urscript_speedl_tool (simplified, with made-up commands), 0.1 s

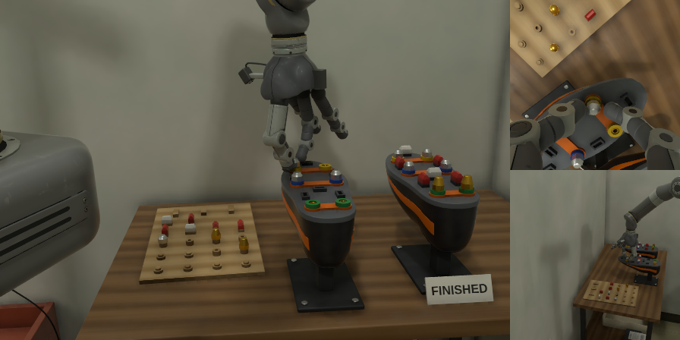R 62 245 866, 4 100 5, 60 -6 80, 21, tips 0 -23 176, 30 125 157, 0 21 178, -30 122 160. Base. Camera 427, -1 30 95, 100 3 0

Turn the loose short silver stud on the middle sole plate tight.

speedl(in_tool([0.000, -0.003, 0.007, -0.01, 0.05, -1.97]), a=5)
rq_move(220)
set_thumb([0.000, 0.000, 0.000])
set_index([0.000, 0.000, 0.000])
set_middle([0.000, 0.000, 0.000])
set_ring([0.000, 0.000, 0.000])
set_base([0.000, 0.000, 0.00])
